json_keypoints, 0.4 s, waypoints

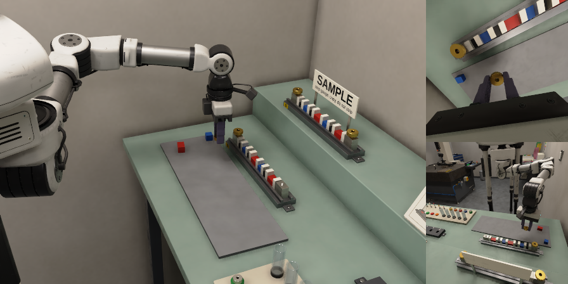R 781 62 87, 0 0 -100, -54 -84 0, 27. Base. Camera 5 -752 751, 58 63 -52, 74 -67 1
{"arm": {"points": [780.7, 62.4, 207.3, 793.9, 82.0, 87.4, 768.6, 42.6, 87.3]}, "base": [0.0, 0.0, 0.000]}

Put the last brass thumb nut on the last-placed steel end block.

{"arm": {"points": [780.7, -0.6, 207.5, 778.2, 16.9, 87.4, 784.9, -19.3, 87.6]}, "base": [0.2, 0.0, 0.000]}
